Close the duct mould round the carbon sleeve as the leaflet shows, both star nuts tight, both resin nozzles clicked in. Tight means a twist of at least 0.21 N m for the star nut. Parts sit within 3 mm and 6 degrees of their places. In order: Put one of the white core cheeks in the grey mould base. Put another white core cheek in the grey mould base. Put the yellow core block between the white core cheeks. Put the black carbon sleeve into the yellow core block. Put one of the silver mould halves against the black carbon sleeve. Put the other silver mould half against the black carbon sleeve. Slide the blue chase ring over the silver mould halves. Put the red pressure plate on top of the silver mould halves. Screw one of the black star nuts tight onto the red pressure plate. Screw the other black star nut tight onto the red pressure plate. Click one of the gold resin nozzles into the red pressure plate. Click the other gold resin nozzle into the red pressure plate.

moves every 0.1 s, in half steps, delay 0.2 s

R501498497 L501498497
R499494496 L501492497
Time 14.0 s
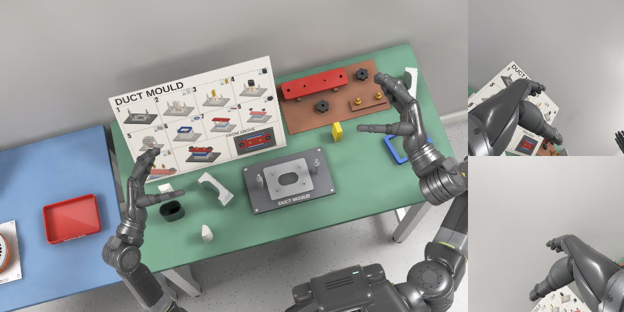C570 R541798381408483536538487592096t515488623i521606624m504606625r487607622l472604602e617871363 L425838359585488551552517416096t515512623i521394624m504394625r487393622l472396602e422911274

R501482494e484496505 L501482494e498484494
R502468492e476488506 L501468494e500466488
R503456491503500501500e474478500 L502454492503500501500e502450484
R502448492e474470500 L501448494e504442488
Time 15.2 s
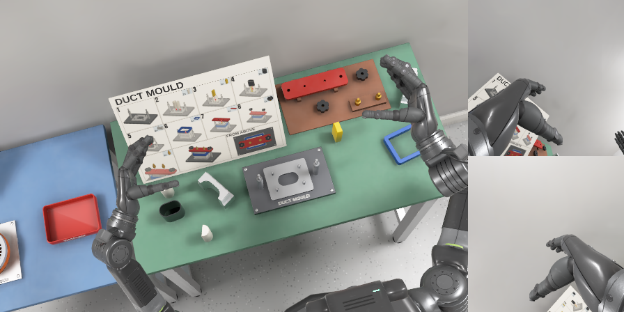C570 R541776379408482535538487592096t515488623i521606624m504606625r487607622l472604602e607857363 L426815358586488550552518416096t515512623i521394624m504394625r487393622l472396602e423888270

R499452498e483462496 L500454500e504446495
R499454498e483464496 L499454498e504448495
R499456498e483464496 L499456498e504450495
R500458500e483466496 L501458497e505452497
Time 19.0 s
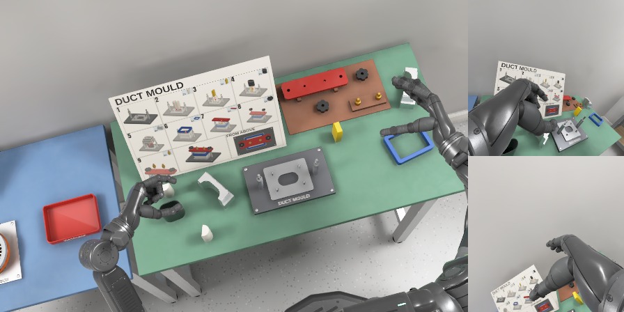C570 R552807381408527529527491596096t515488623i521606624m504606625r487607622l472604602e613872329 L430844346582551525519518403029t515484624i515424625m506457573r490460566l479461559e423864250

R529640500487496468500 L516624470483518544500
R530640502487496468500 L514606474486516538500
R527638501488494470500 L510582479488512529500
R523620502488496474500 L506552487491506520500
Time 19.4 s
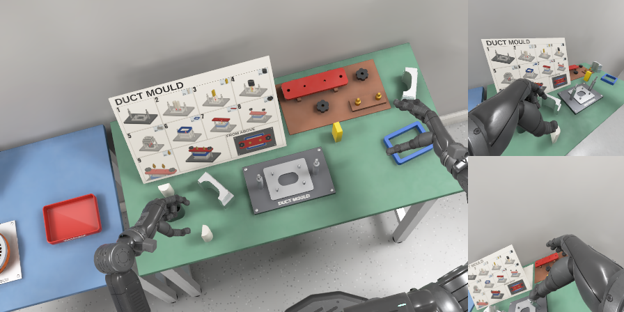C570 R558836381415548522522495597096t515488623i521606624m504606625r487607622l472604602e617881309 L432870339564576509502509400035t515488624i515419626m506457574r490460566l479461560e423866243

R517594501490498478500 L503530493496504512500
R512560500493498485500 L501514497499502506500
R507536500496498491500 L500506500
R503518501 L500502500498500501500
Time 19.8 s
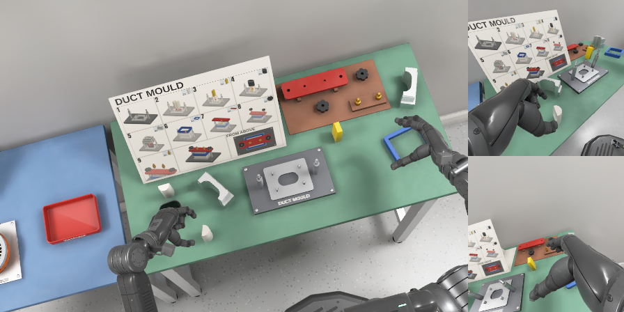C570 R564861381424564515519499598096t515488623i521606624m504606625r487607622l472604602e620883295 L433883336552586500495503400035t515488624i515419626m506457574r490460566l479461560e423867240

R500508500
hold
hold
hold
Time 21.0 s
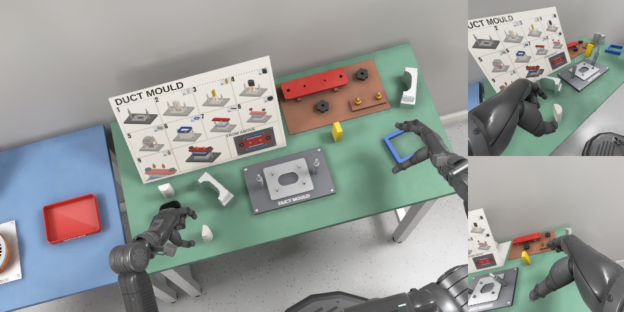C570 R565866380427568513518500598096t515488623i521606624m504606625r487607622l472604602e621882293 L433884336551586499495502400035t515488624i515419626m506457574r490460566l479461560e423867240

L506508501t500494500i500505500
L511522502501500502500
L517534504t500495500i500505500
L519536504t500496500i500506500
L521536503500502500500t500496500i500506500
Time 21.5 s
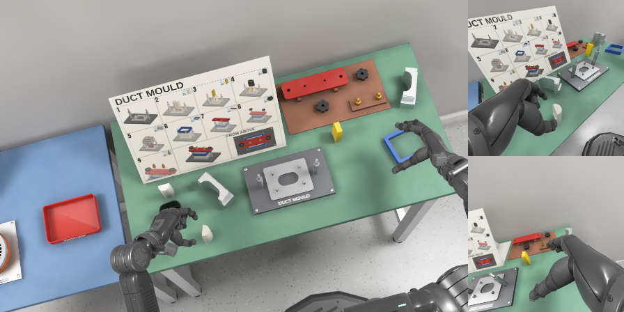C570 R565866380427568513518500598096t515488623i521606624m504606625r487607622l472604602e621882293 L434886336550586500495502400029t515483624i515422626m506457574r490460566l479461560e424868240

L517530501t500496500i500506500
L512522500t499496500i499506500
L507512500t499496500i499506500
Lt500496500i500507500
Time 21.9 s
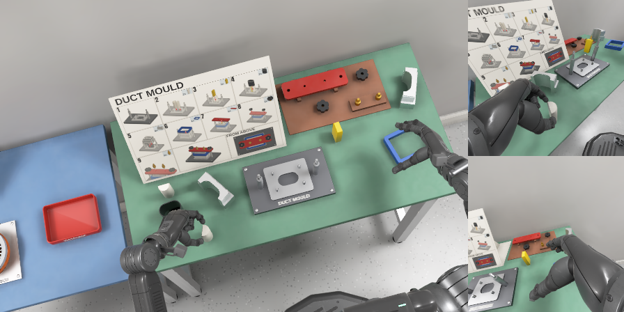C570 R565866381427568513518500598096t515488623i521606624m504606625r487607622l472604602e621882293 L438893337550587499494503400021t515479624i516429626m506457574r490460566l479461560e427871240

L500500500t500499500i500502500
Lt501494499i501508498r500500499l500500499
Lt501487497i502514496m500500497r500500497l501500497
Lt502480494i503520493
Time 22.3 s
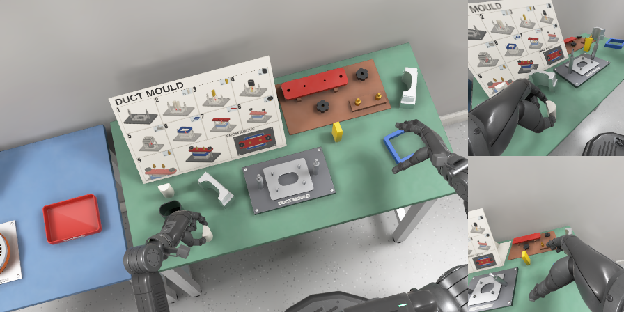C570 R565866380427568513518500598096t515488623i521606624m504606625r487607622l472604602e621882293 L439894337550587499494503400017t515477625i515433626m506457574r490460566l479461560e427872239

Lm500500497r500500497
Lt501480495i503520494m500500497r500500497l501500497
Lm500500497
Lt501481495m500500497r500500497
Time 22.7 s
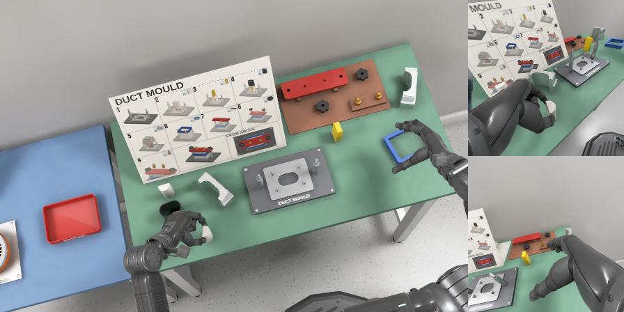C570 R565866381427568513518500598096t515488623i521606624m504606625r487607622l472604602e621882293 L439894337550587499494503400015t515476624i515434625m506457571r490460563l479461557e427872239

L500494500t502480495m500500497r499500497l500500498
L500486500
L500474500m500500497r500499497l500499498
L499466498
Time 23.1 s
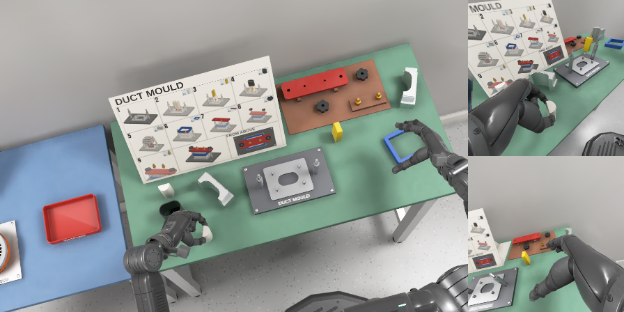C570 R565866380427568513518500598096t515488623i521606624m504606625r487607622l472604602e621882293 L439894337550587499494503400015t515475624i515434626m506457567r490460560l479461554e427872239

L499466498i503520493m500500497r500499498
L499476498m500499498r499499499l500499499
hold
hold
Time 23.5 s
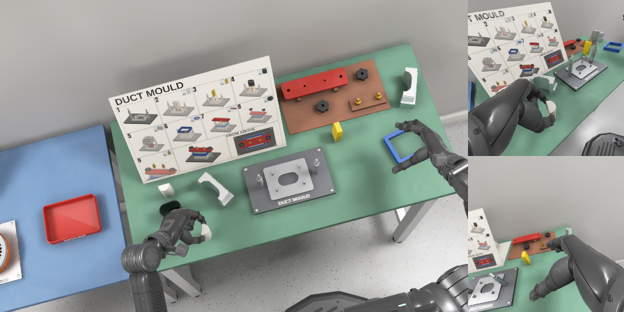C570 R565866380427567513518500598096t515488623i521606624m504606625r487607622l472604602e621882293 L439888336550587499494503400015t515475624i515434626m506457564r490459557l479460552e426870240

L498498501t502480495m500499499r500499499l500499499
hold
L506498501500498500500
L525494505500496500500
L551490512500494500500
R500498500 L586484523499490498500
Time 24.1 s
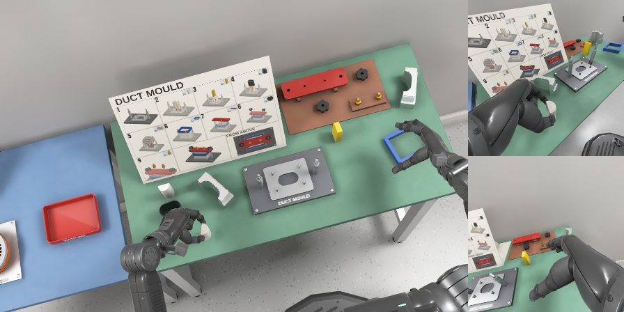C570 R565866381427568513518500598096t515488623i521606624m504606625r487607622l472604602e621882293 L439887337550587499494503400016t515476625i515435626m506455562r490458556l478458551e426870240

L611482531499488498500
L626478540499486498500
L625476550499484498500
L621476562499484498500
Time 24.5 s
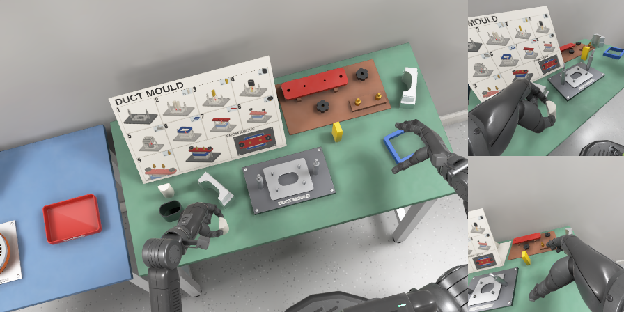C570 R565866380427568513518500598096t515488623i521606624m504606625r487607622l472604602e621882293 L454885341550586502500502400016t515476625i515435626m506455562r490458556l478458551e430873243

L613476572501484497500
L603476586501484497500
L593476592500484500500e545474595
L585482598500484500500e520450594
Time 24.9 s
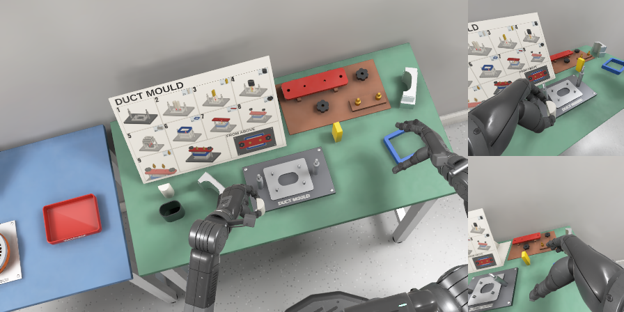C570 R565866381427568513518500598096t515488623i521606624m504606625r487607622l472604602e621882293 L478881353551586507511501401016t515476625i515435626m506455562r490458556l478458551e440876257

L567494588500484500500e509446580
L542520561501488497500e513474546
L520538530502492499500e517500515
L504540507502494499500
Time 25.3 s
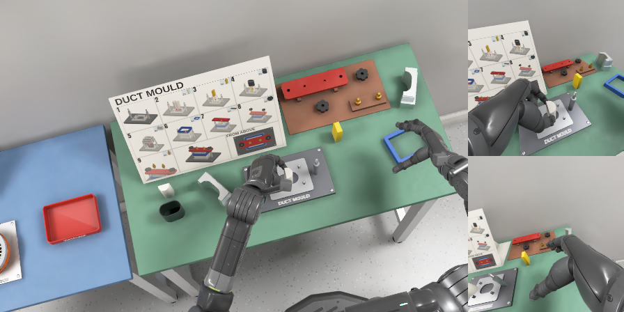C570 R565866381427567513518500598096t515488623i521606624m504606625r487607622l472604602e621882293 L495878371550586512521501402016t515476625i515435626m506455562r490458556l478458551e447869275

L499528498
L496520498
L497514499
L497508499
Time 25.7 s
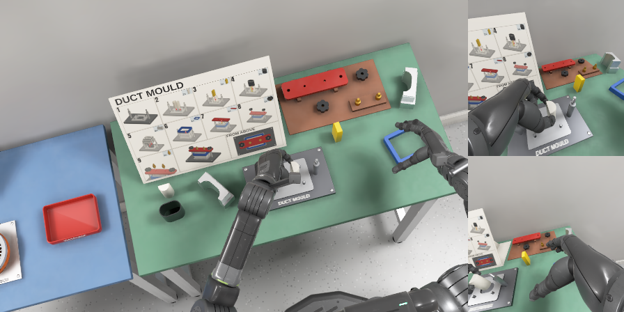C570 R565866381427568513518500598096t515488623i521606624m504606625r487607622l472604602e621882293 L498884375550585514526501403016t515476625i515435626m506455562r490458556l478458551e449870276

L497504499
hold
hold
L499498498
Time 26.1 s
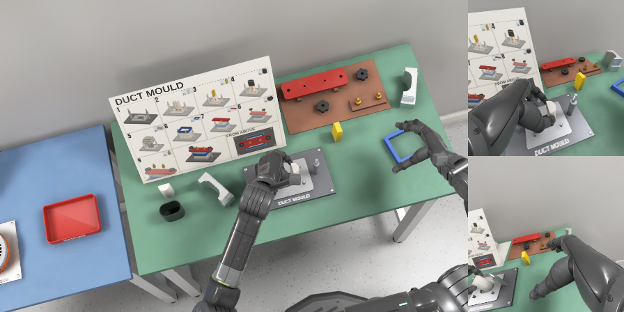C570 R565866381427567513518500598096t515488623i521606624m504606625r487607622l472604602e621882293 L498887376550585514526501403016t515476625i515435626m506455562r490458556l478458551e450871275

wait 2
L497500499497498499500
L497504499
L497504499
L497506499
L497506499
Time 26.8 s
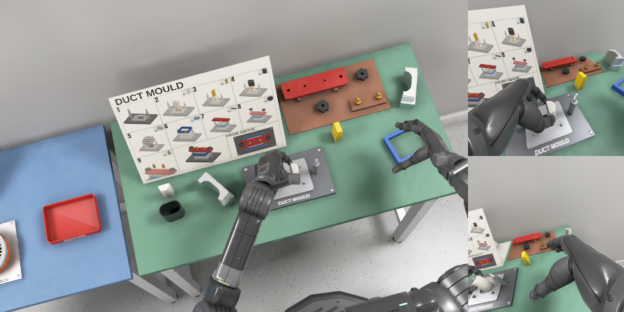C570 R565866381427567513518500598096t515488623i521606624m504606625r487607622l472604602e621882293 L498887376550585514526500404016t515476625i515435626m506455562r490458556l478458551e450871276

L496506498
L498506497
L499506498
L499508498
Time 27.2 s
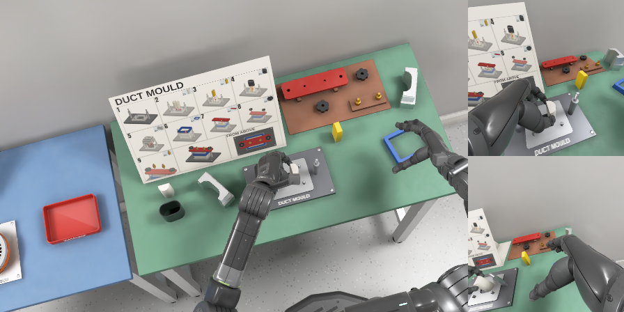C570 R565866381427567513518500598096t515488623i521606624m504606625r487607622l472604602e621882293 L498889376550585514526500404016t515476625i515435626m506455562r490458556l478458551e450871275

L499508498t503480494i503519494r500499500
L499506498
hold
hold
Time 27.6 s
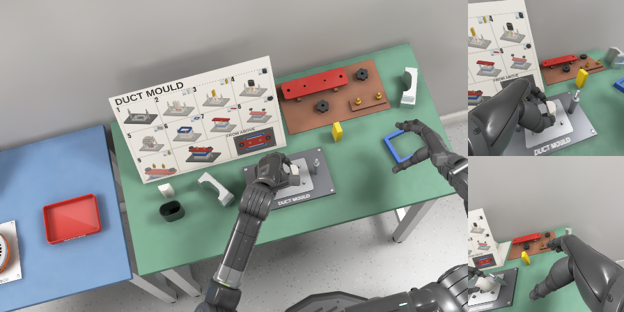C570 R565866381427567513518500598096t515488623i521606624m504606625r487607622l472604602e621882293 L498891376550585514526500404016t515476625i515435626m506455562r490458556l478458551e450872275

Lt501490498i501510498
L499498498t499500500i499500500
Lt500501500i500499500
Lt500502500i500499500
Lt501502500i501498500
L496494498t500502500i500498500
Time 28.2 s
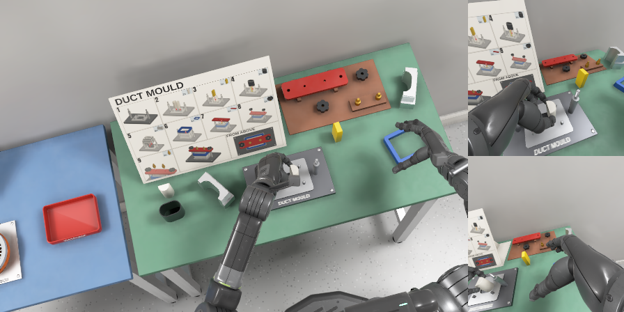C570 R565866381427567513518500598096t515488623i521606624m504606625r487607622l472604602e621882293 L498891376550585514526500404019t515477625i515433626m506455562r490457556l478458551e450872274

L486476497t500507500i500491499m500501504r500502503l500501503
L475456495t499505500i499493500m500502507r500503504
L474442493t500502500m500501508r500502506l501502506
L481444493i500499500m500501507
L491462497t500499500m500500505l500500503
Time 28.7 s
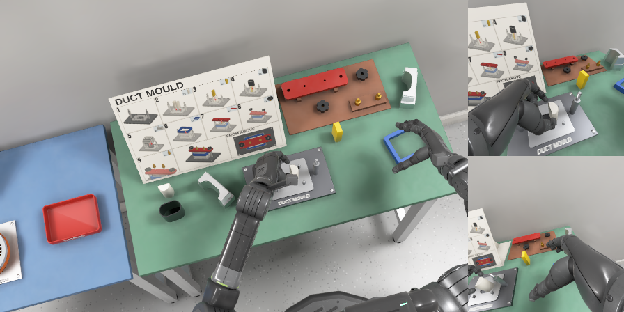C570 R565866381427567513518500598096t515488623i521606624m504606625r487607622l472604602e621882293 L495887375550585514527500404027t515483625i515426626m506456566r490459559l478459553e449870275

L494484499r500500502l500500502
L499496498r500500502l500500502
Lm500500501r500500502
Lr500500502
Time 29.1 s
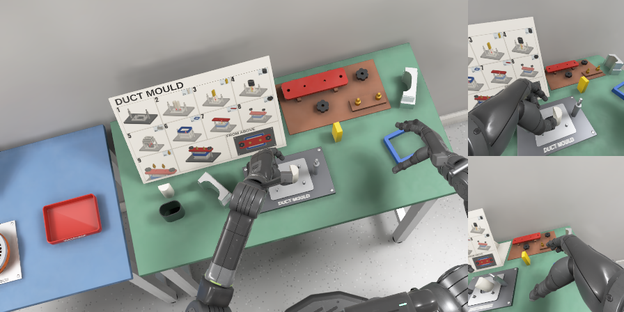C570 R565866381427567513518500598096t515488623i521606624m504606625r487607622l472604602e621882293 L493880374550585514527500404027t515482624i515425626m506457573r490460563l478460557e446868276

Lr500500502
L497496499500498500500t500502500i500497500
L496478498499488503500t500505500i500494500l500501501
L488458496497474507500
L451462491492454510500
L409480488488438510500
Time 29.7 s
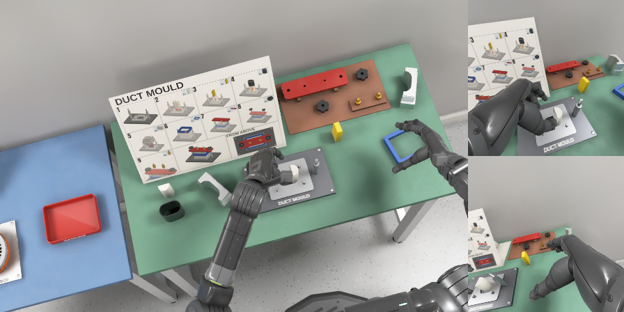C570 R565866381427567513518500598096t515488623i521606624m504606625r487607622l472604602e621882293 L493878374549586515529500404030t515484624i515422626m506457574r490460566l478461559e447868276

L375500484483428511500e482488498
L359510484480424510500e478484500
L353516483479424511500e474476505
L354518485479424511500e469466511
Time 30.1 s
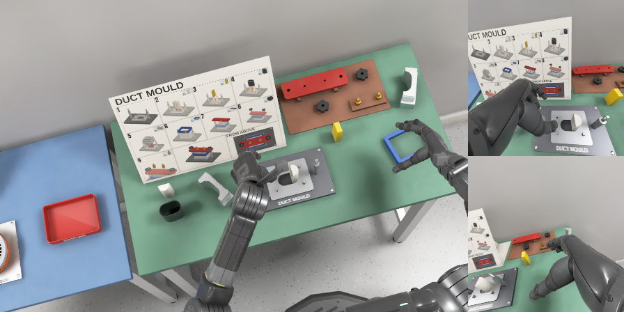C570 R565866381427567513518500598096t515488623i521606624m504606625r487607622l472604602e621882293 L478874373536590525562496422034t515487624i515419626m506457574r490460566l478461560e445866277

L354516485480424513500e473462517
L353516486480424513500e485462521
L355516487482426512500e497464528
L360516486482428512500e502458537
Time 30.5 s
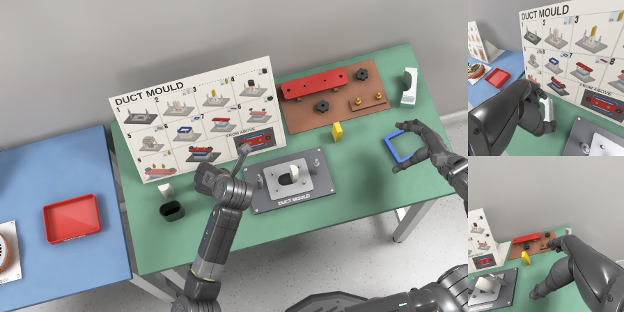C570 R565866381427567513518500598096t515488623i521606624m504606625r487607622l472604602e621882293 L449877370516595526593494464034t515487624i515419626m506457574r490460566l478461560e440860279

L383514488485438510500
L408510491488452508500
L441506493492470505500
L465504494495482503500
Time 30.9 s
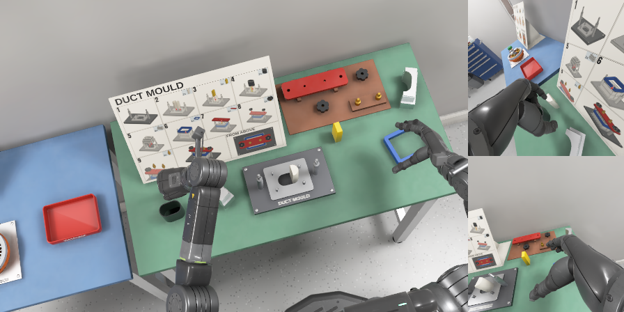C570 R565866381427568513518500598096t515488623i521606624m504606625r487607622l472604602e621882293 L422881367499598518599499512035t515487624i515419626m506457574r490460566l478461560e440853285

L483500496
L492498498498496501500
L496498498
hold
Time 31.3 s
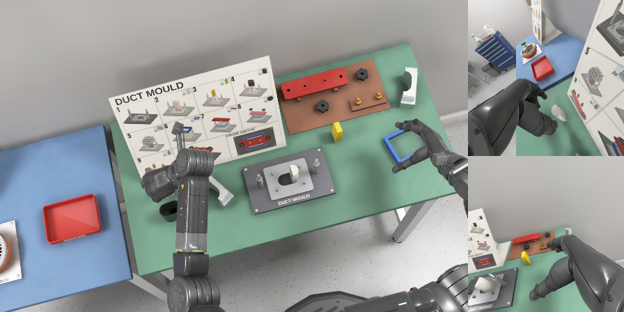C570 R565866381427567513518500598096t515488623i521606624m504606625r487607622l472604602e621882293 L413882366494599513596502527035t515487624i515419626m506457574r490460566l478461560e441849288

hold
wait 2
L498500497
hold
hold
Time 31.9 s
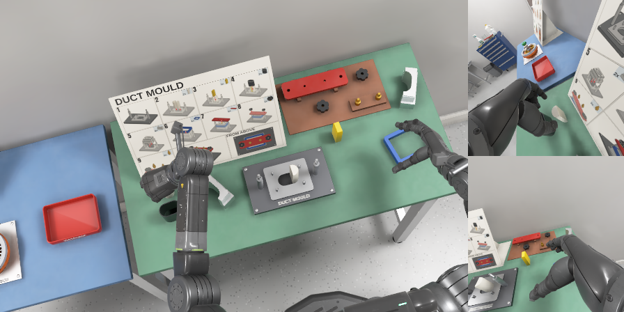C570 R565866381427567513518500598096t515488623i521606624m504606625r487607622l472604602e621882293 L413882366494599512596503527035t515487624i515419626m506457574r490460566l478461560e441848289

L498498497
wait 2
L500512500t500494500i500505500
L498528501
L497540502t500494500
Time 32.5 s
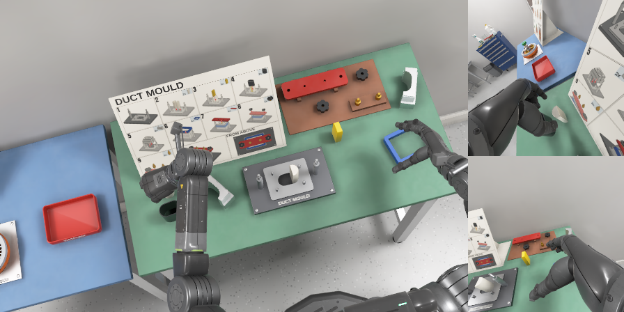C570 R565866381427567513518500598096t515488623i521606624m504606625r487607622l472604602e621882293 L412882366494599512596503527034t515487624i515419626m506457574r490460566l478461560e441849289

L495542503503502501500t500496500i500505500
L495540503t500496500i500505500
L497536502t500496500i500505500
L498522501t500496500i500505500
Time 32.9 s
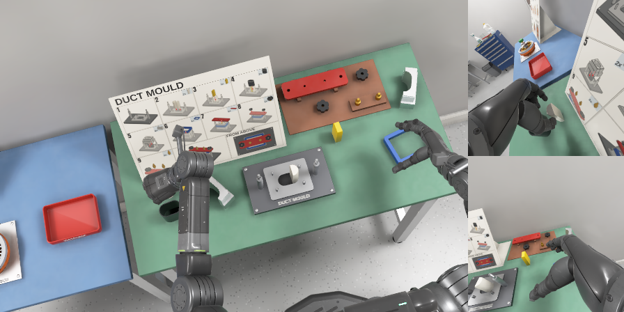C570 R565866381427567513518500598096t515488623i521606624m504606625r487607622l472604602e621882293 L412890367494599513596503526025t515480625i515425626m506457574r490460566l478461560e442851288

L500512500t500496500i500505500
Lt499496500i499505500
Lt500495500i500505500
Lt500497499i500504499
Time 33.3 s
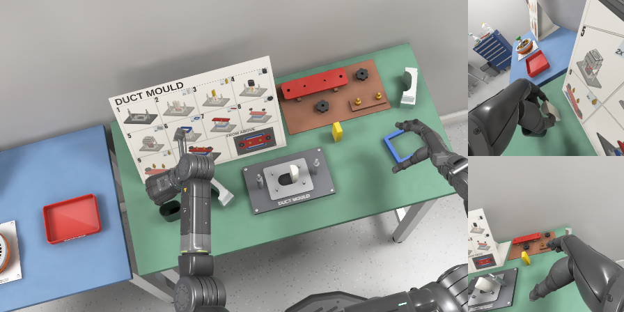C570 R565866381427567513518500598096t515488623i521606624m504606625r487607622l472604602e621882293 L412894367493599513596503526018t515476625i516431626m506457574r490460566l478461560e444852288

Lt501490497i502511497m500500498r500500498l501499498
Lt501483495i502517494m500500497r500500497
Lt501481495i502518495m500500497l501499497
Li502518495m500500497r500500497l501500497
Lt502481495i503517495m500500497r500500497
L499494498m500500497r500500497l500500498
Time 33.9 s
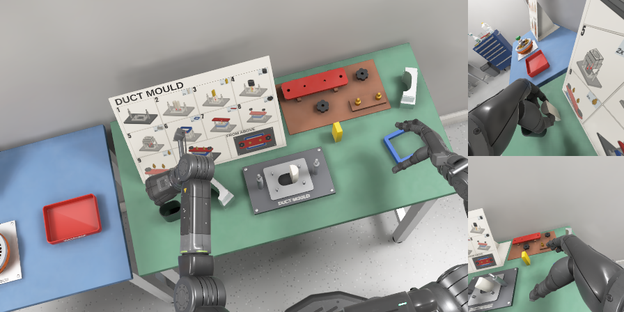C570 R565866381427567513518500598096t515488623i521606624m504606625r487607622l472604602e621882293 L412894367493599513596503526015t515475624i515434625m506457572r490460564l479460558e444852288

L499490498m500500497r500500497l500500498
L499480498
L499472498m500500497r500499497l500499498
L499466498
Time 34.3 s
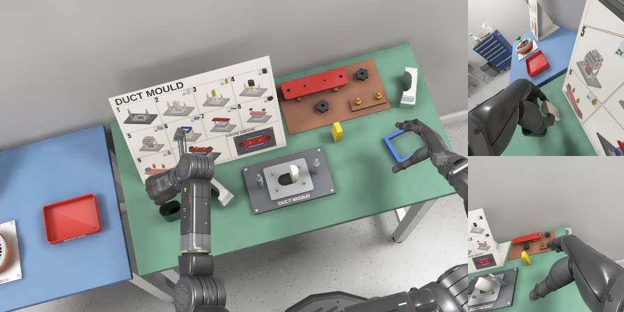C570 R565866381427567513518500598096t515488623i521606624m504606625r487607622l472604602e621882293 L412894367494599513596503526015t515474624i516433625m507457568r490460561l479460555e444852288

L499468498m500500497r500499498l500499498
L498478497
Lm500499498r499499498l500499498
hold
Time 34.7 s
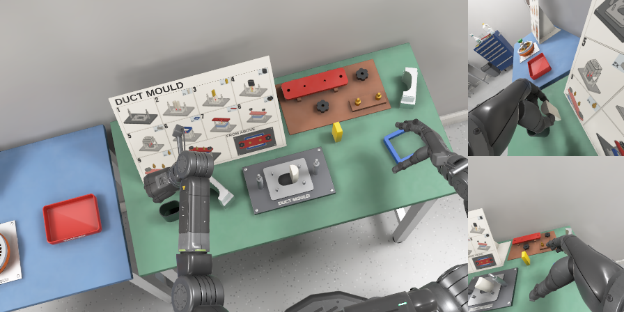C570 R565866381427567513518500598096t515488623i521606624m504606625r487607622l472604602e621882293 L412888368493599513596503526015t515474624i516433625m507457565r490459558l479459553e443850289

hold
L503476501500512500500
L512458507500526500500e479492490
L544456531500542500500e491488501
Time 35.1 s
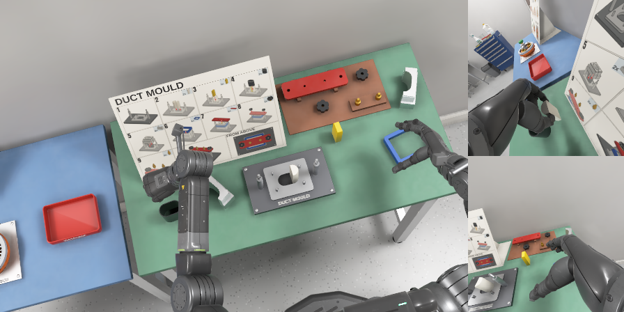C570 R565866381427568513518500598096t515488623i521606624m504606625r487607622l472604602e621882293 L412887367493599513596503526015t515474624i516433625m507456563r490458556l478458551e443850289

L580472558499552498500e516488518
L611484578499558498500e538490530
L619486580500560500500e542490532
L626490569502564499500e537496524
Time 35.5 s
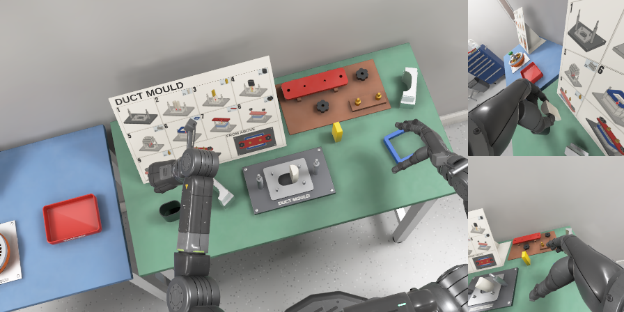C570 R565866381427568513518500598096t515488623i521606624m504606625r487607622l472604602e621882293 L420881373497599514600503502015t515474624i516433625m507456563r490458556l478458551e442848289

L631488551502566499500e530502514
L634488523502568499500e517516501
L639488498502568499500e508526490
L637490468500566500500e499534479
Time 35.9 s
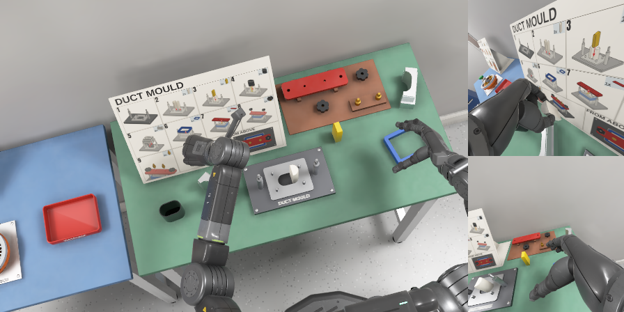C570 R565866381427567513518500598096t515488623i521606624m504606625r487607622l472604602e621882293 L445879388503599513592502460015t515474624i516433625m507456563r490458556l478458551e449847294

L634490449500564500500e495534474
L628492436500562500500e493534474
L618496435499558498500e495530477
L590516448499550498500
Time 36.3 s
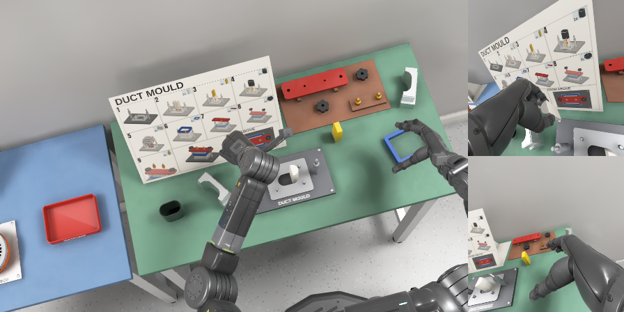C570 R565866381427567513518500598096t515488623i521606624m504606625r487607622l472604602e621882293 L472877384508599511565503424015t515474624i516433625m507456563r490458556l478458551e450853291

L558536467499540498500
L524546482499526498500
L506538491499516498500
L499524498
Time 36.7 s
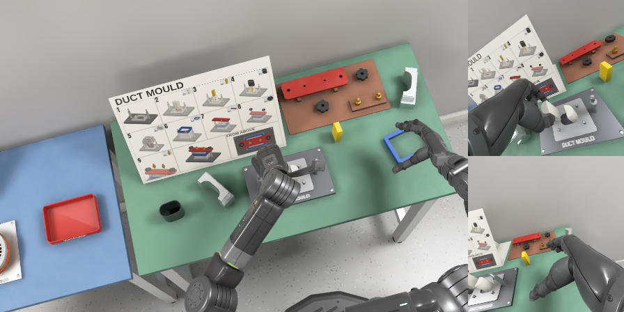C570 R565866381427567513518500598096t515488623i521606624m504606625r487607622l472604602e621882293 L491880374511599507535503406015t515474624i516433625m507456563r490458556l478458551e449859287

L497516499502504499500
L497508499502502499500
L498506497500502500500
hold
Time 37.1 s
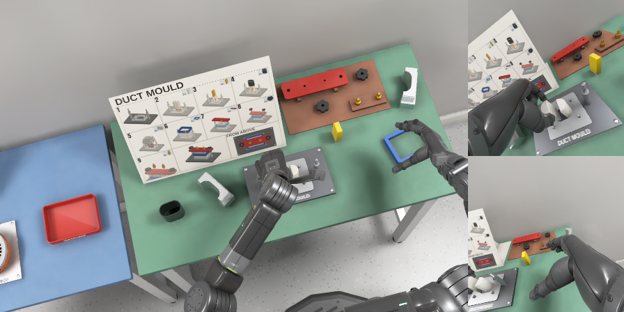C570 R565866381427567513518500598096t515488623i521606624m504606625r487607622l472604602e621882293 L492886374512599506528503404015t515474624i516433625m507456563r490458556l478458551e449861285

L499502498
hold
hold
hold
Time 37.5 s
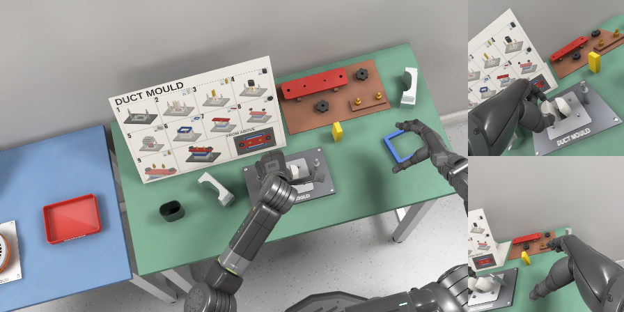C570 R565866381427567513518500598096t515488623i521606624m504606625r487607622l472604602e621882293 L492887373512599506527503404015t515474624i516433625m507456563r490458556l478458551e449862284

hold
L497498499
L497500502500502500500
L497504502
L497504499
L499506498
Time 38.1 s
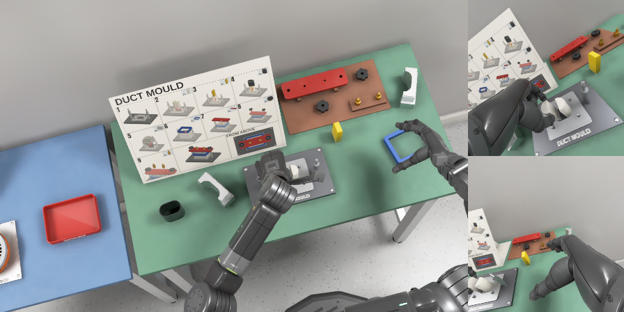C570 R565866381427567513518500598096t515488623i521606624m504606625r487607622l472604602e621882293 L492888374512599506526503404015t515474624i516433625m507456563r490458556l478458551e449862284

L499506498
L499506498
L499506498t503481495m500499500r500499500
L498508497
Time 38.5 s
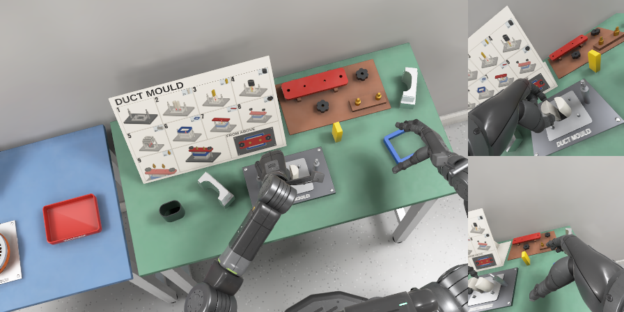C570 R565866381427567513518500598096t515488623i521606624m504606625r487607622l472604602e621882293 L492889374512599506526503403015t515474624i516433625m507456563r490458556l478458551e449862284

L498508497
L499504498
hold
hold
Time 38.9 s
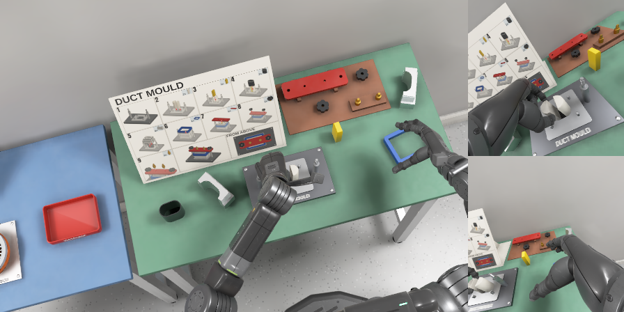C570 R565866381427567513518500598096t515488623i521606624m504606625r487607622l472604602e621882293 L492891374512599506526503403015t516474624i516433625m507455563r490457556l478458551e449863283

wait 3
Ri499500500m500493500r500498500
Ri497500500m500467494r500480501l501492504
Ri495500500m501444473r501448487l503463506
Ri495500500m502448456r502437457l507439486
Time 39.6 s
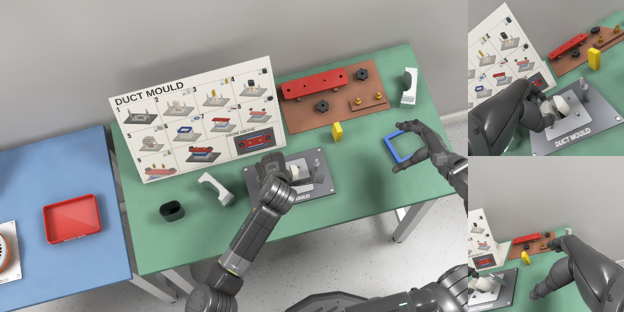C570 R565866381427567513518500598096t515488623i521606624m504602625r487605622l472604602e621882293 L492891374512599506526503404015t516474624i516433625m507455563r490457556l478458551e449863283

Rm502470460r502456447l507444457
Rm501491477r502484459l505472452
Rm501498492r501498485l501496470
Rm500499494r500500498l500501493
